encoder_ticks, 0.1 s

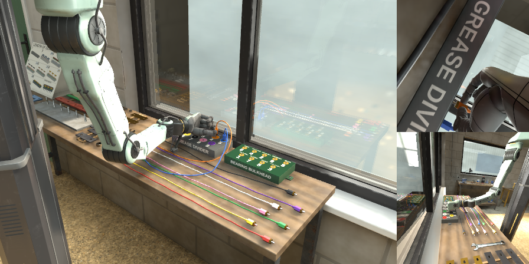R joints -59 15 68 -85 -34 8, 564 476 68, 95 -22 -21, 23 97 1, 1, tips 23 41 129, 26 67 131, 8 54 75, -14 52 67. Torso joints 686. Base. Camera 182 -883 742, 19 88 -44, 98 -21 0
1374,2215,2818,1086,1657,2134,1,23,41,129,26,67,131,8,54,75,-14,52,67,686,0,0,2048

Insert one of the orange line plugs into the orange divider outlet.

1373,2218,2798,1061,1657,2163,0,23,50,125,26,56,124,8,54,76,-14,52,67,686,0,0,2048
